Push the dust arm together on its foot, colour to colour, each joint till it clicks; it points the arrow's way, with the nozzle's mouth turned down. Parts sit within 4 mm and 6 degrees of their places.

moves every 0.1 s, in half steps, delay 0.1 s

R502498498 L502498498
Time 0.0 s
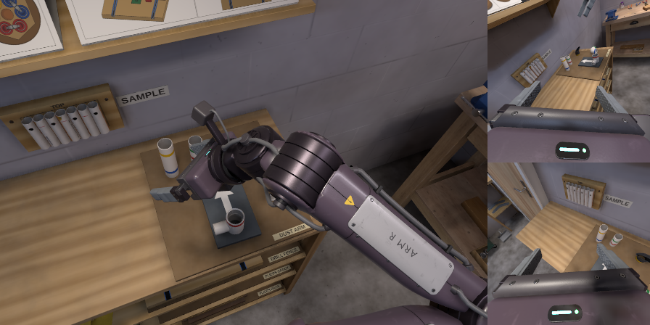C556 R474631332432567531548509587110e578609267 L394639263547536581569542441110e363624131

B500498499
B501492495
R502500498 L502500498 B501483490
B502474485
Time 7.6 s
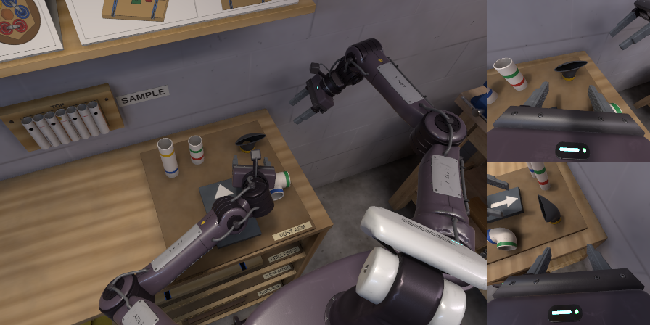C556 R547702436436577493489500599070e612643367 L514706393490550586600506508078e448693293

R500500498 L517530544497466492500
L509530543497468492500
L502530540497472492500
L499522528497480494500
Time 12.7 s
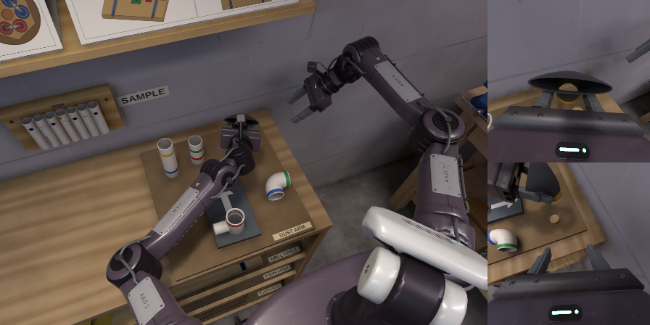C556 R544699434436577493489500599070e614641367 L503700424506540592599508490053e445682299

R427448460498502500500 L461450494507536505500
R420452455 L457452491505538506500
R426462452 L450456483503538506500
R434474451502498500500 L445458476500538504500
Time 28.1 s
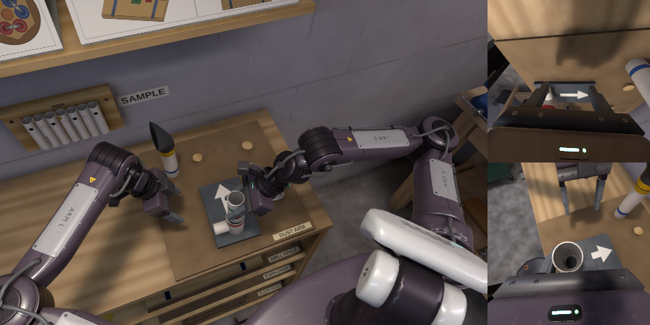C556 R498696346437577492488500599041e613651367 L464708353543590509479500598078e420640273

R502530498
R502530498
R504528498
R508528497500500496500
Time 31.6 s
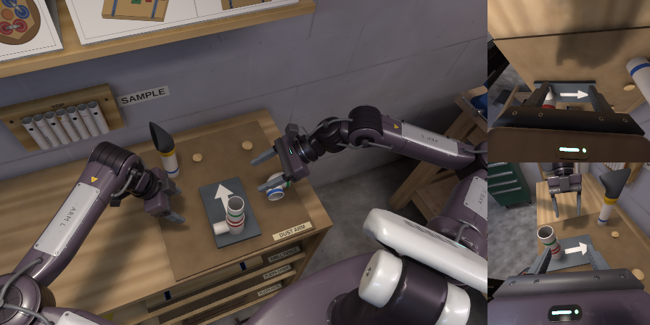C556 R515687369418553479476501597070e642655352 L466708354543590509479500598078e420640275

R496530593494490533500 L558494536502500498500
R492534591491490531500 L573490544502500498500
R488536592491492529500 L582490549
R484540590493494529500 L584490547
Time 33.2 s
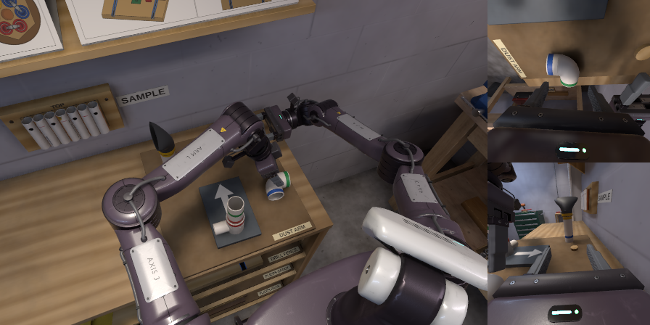C556 R509706417407503463463500593070e604670366 L533708382543590510478500598078e457641317

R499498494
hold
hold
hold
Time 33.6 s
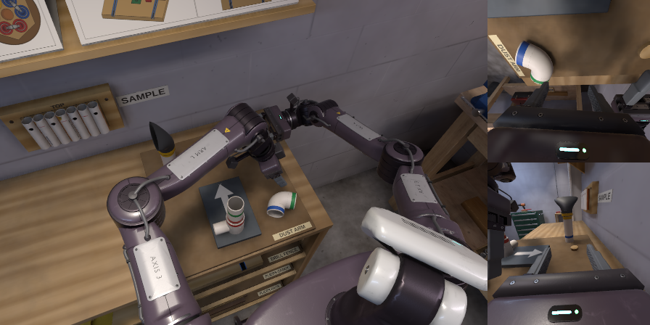C556 R509706416407504463462500593070e604671366 L534708382543590510478500598078e458641317

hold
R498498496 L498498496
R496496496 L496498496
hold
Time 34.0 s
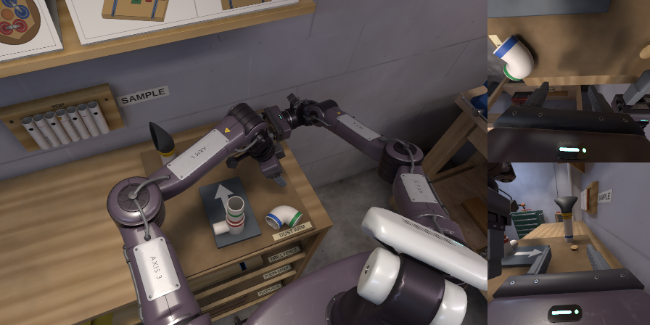C556 R509706416407503463462500593070e604671366 L534708382543590510478500598078e457641317

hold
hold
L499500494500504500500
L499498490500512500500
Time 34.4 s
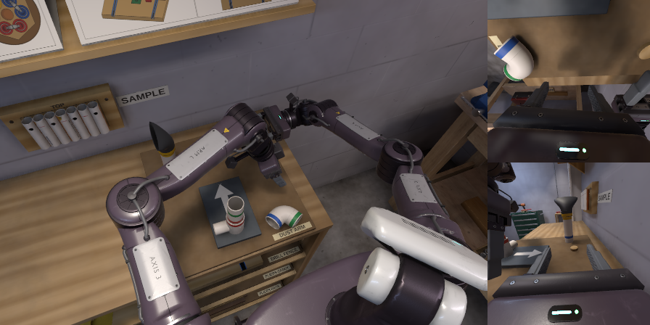C556 R509705416407504463462500593070e604670366 L534708382543590510478500598078e457641317

L500496484500520502500
R497498494 L501496476498528502500
R489498493500498500500 L503494470498534502500
R473498491500496498500 L504494463498536500500
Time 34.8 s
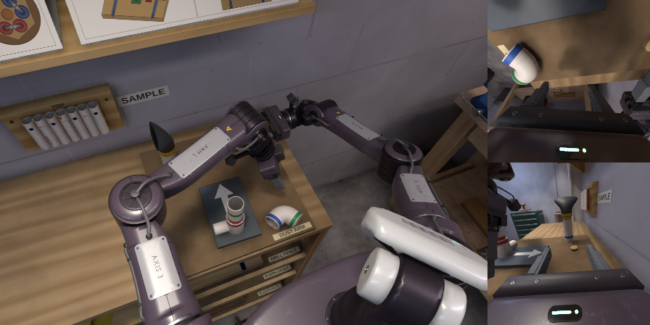C556 R508706416407504462462500593070e603670366 L534708379543590501496500600078e460638318

R448498486502496498500 L504492459500538500500
R425500478502496498500 L503492455500538500500e514478502
R414498467 L505494453498538500500e519476504
R413498457500500500500 L509494453500538500500
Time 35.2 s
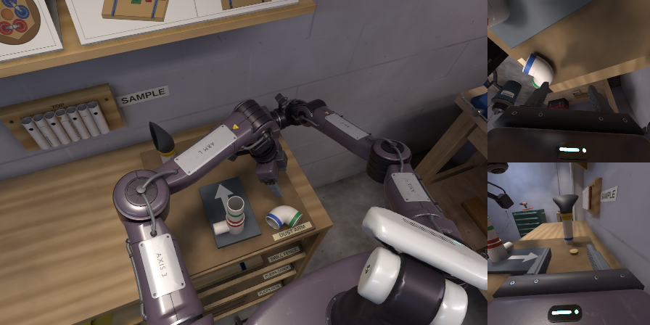C556 R496706414409505459459500591070e592670366 L535706370541590489525501597078e462634318

R420500451500502500500 L513498450500538500500
R430500451498504500500 L515500450500538498500
R452500463498506502500 L515504454500534498500
R471500477 L514508460500532498500
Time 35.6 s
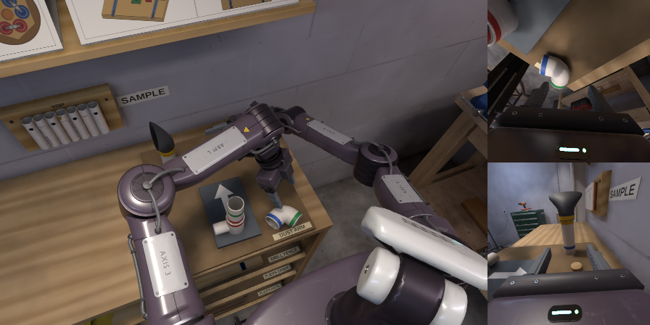C556 R479706404408504461461501592070e589674365 L538706360537590477551501586078e464631318

R487500489500502500500 L511510473500524498500
R495496494 L506508483500514498500
hold
hold
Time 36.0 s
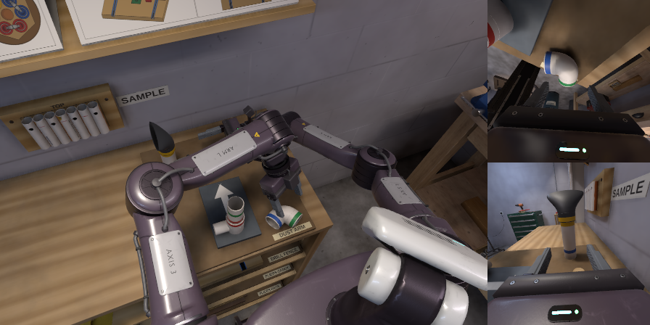C556 R476706403408504462462500593070e589675365 L540708356534590472564500577078e467631319

hold
L503506492
L507518489502500502500
L512536485
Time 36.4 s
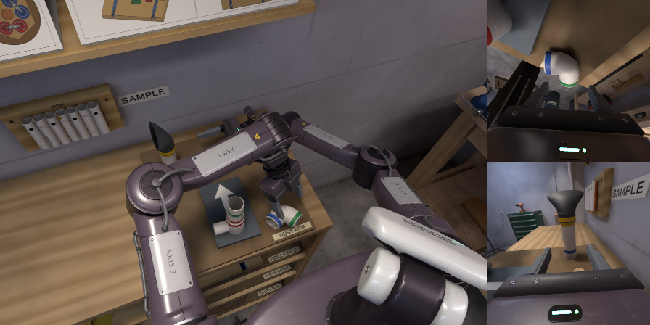C556 R476706403408504462462500593070e589675365 L541710355534590472564500577078e466632319

L518550480
L520554480
L518548482500500500460
L512536485500500500460
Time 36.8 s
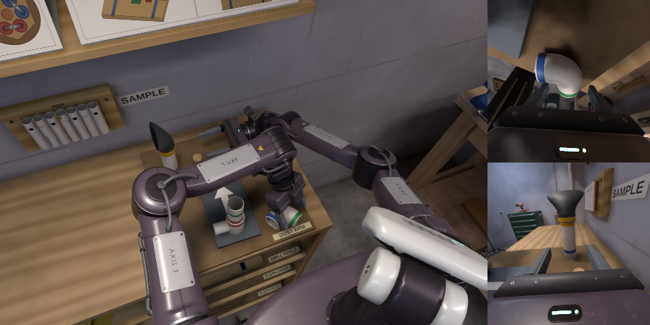C556 R476706403408504462462500593070e589675365 L545722351533590472564500577078e468639321

L509524489500500500460
hold
L500502496502500500460
L498498498502500500460
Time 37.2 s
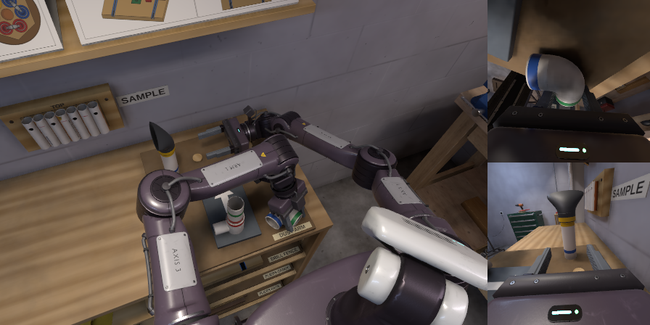C556 R476706403408504462462500593070e589675365 L546725350533590472564500577049e468641321

L498498496500500500490
L500498496500500498490
L500498498500500498490
hold
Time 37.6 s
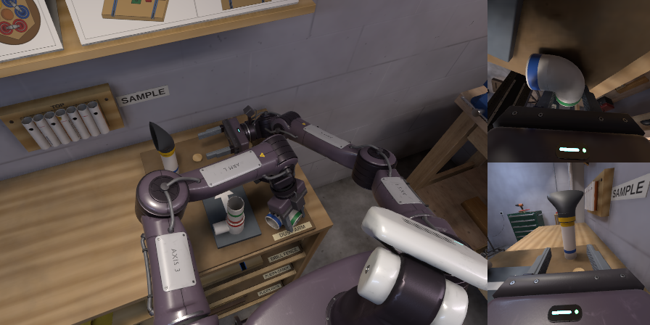C556 R476706403408504462462500593070e589675365 L546725350534590472564500577049e468641321

L500500496
hold
L500498496
L500488498
L500472498502500500500
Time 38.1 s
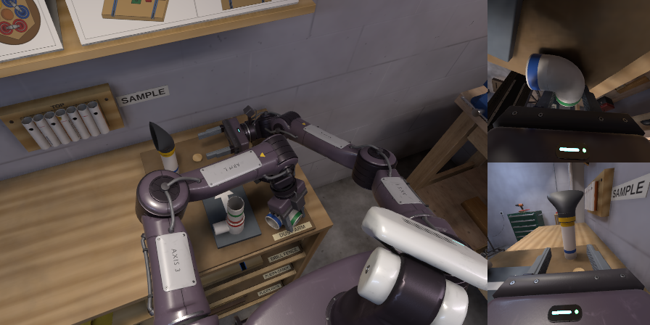C556 R476706403408504462462500593070e589675365 L546724350534590472564500577049e468641321

L498458498506504499500
L496450498512510497500
L492456499517516494500e480464486
L490466501523522493500e476468485
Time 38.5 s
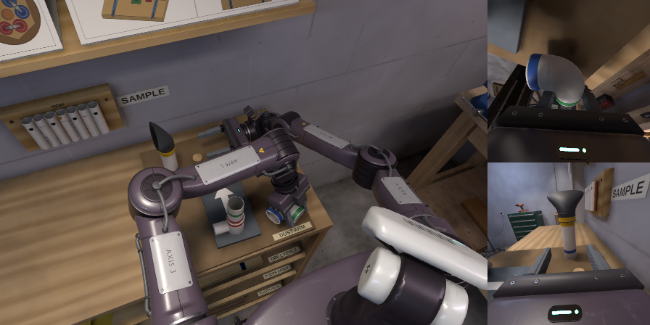C556 R476706403408504462462500593070e589675365 L546715350534591477569492572049e464635319

L490470503525524491500
L491470505527524491500
L489470505527524491500
L489468505527524491500
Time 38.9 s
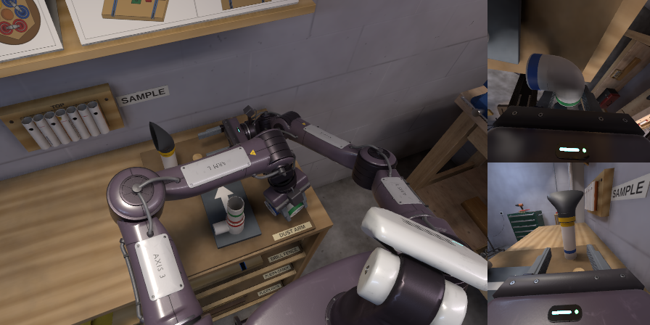C556 R476706403408504462462500593070e589675365 L544709352537592489580474554049e458630315

L486468504525522493500
L485466506525522493500
L485464506527524491500
R498498496 L485464506527524491500
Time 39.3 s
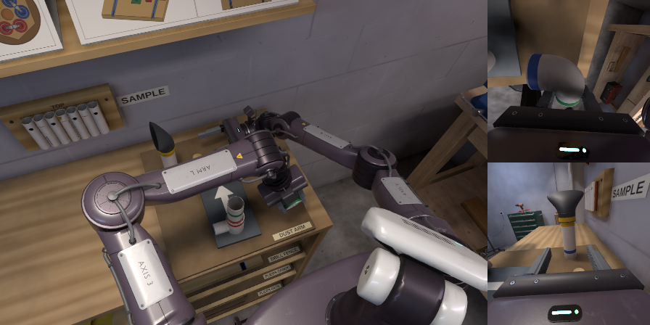C556 R476706403408504462462500593070e589675365 L541701354542591501586460532049e450626310

R487498491 L482462504525524491500
R474498485 L480462504525524493500
R455498475 L476460505527522493500
R442500470 L476460505527522493500
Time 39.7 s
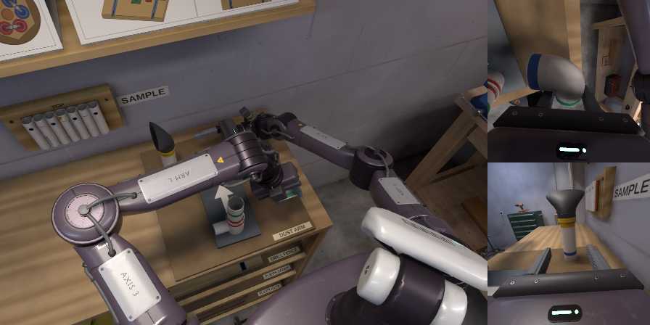C556 R471706400408504462462500592070e585676364 L536693355548587511587451508049e443624302

R449498473500502500500 L474462501527524493500e466494462
R466498484 L472462501527524493500e465494458
R485498490 L472462499527522493500e463498454
L472462497527522493500
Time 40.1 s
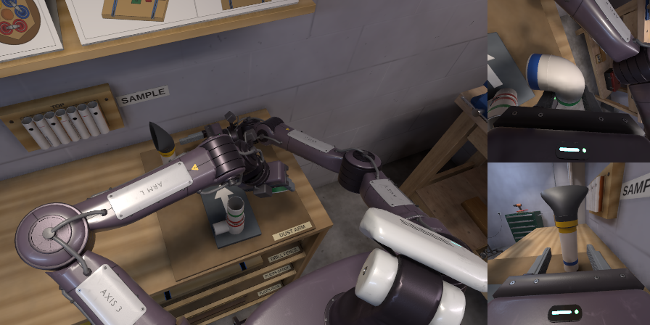C556 R462706397407504463463500593070e580676363 L530685356556581519583447481049e434623293

R504498498 L469466495528522495500
L467468494528522495500
L465472492528522495500
L465476490528522495500
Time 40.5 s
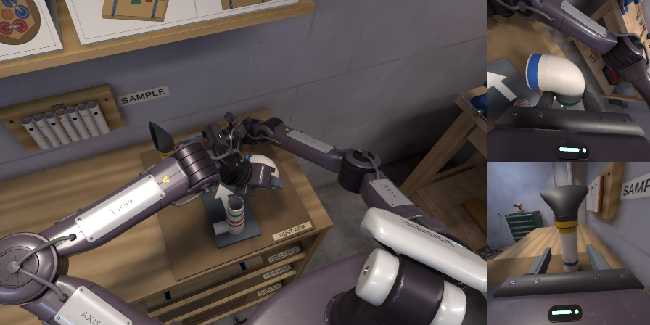C556 R462706397407504463463500593070e580676363 L523678355563574526576451457049e426625281

L466480486530522497500
L466484486530522497500
L468490483530520497500
L470496483530520497500
